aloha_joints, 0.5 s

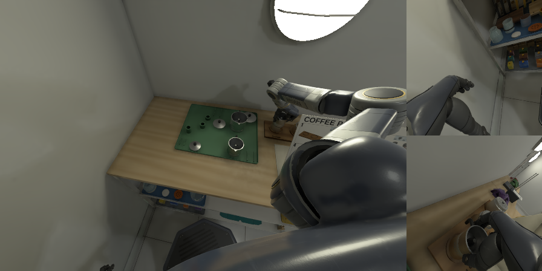R joints 71 88 -115 65 61 -76 112, 415 -633 890, 0 0 -100, -29 -96 0, 47, tips 16 13 124, 23 75 125, 7 74 125, -10 43 56, -22 42 51. L joints -35 -54 21 76 12 9 20, 140 362 601, 0 0 -100, -100 -10 0, 96, tips 15 12 123, 21 -106 124, 4 -106 125, -13 -107 122, -28 -104 102. Torso joints 604. Base. Camera 99 -32 1458, 55 -25 -80, -41 -91 0
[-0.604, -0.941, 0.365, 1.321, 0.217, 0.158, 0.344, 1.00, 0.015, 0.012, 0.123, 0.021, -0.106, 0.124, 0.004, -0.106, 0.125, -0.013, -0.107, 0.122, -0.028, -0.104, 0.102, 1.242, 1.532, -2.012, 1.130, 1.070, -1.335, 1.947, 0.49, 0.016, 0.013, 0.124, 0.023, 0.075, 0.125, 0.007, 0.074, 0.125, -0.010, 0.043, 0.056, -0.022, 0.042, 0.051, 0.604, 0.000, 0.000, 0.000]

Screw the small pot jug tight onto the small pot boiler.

[-0.604, -0.936, 0.366, 1.314, 0.216, 0.160, 0.343, 1.00, 0.015, 0.012, 0.123, 0.021, -0.106, 0.124, 0.004, -0.106, 0.125, -0.013, -0.107, 0.122, -0.028, -0.104, 0.102, 1.329, 1.536, -2.038, 1.231, 0.990, -1.164, 1.790, 0.33, 0.020, 0.058, 0.110, 0.021, 0.052, 0.119, 0.006, 0.052, 0.116, -0.011, 0.044, 0.055, -0.022, 0.042, 0.051, 0.606, 0.000, 0.000, 0.000]
